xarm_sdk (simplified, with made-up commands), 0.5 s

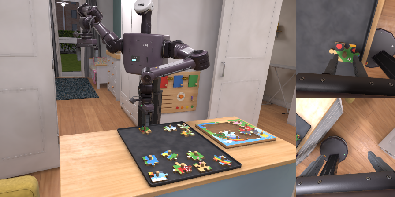R 367 -249 384, 0 0 -100, 0 -100 0, 110. L 389 151 55, 0 0 -100, -69 -72 -1, 36. Base. Camera 1488 563 547, -90 -33 -28, -36 93 5
right.set_servo_cartesian([367.3, -248.8, 384.2, -180.0, 0.1, 0.0])
right.set_gripper_position(850)
left.set_servo_cartesian([389.1, 151.1, 55.4, -179.7, 0.0, -43.9])
left.set_gripper_position(278)
base.move(0.0, 0.0, 0.0)

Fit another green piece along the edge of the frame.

right.set_servo_cartesian([367.4, -249.1, 383.9, -180.0, 0.2, 0.0])
left.set_servo_cartesian([392.2, 152.5, 35.3, -179.9, 0.0, -43.8])
left.set_gripper_position(0)
base.move(0.0, -0.1, 0.0)
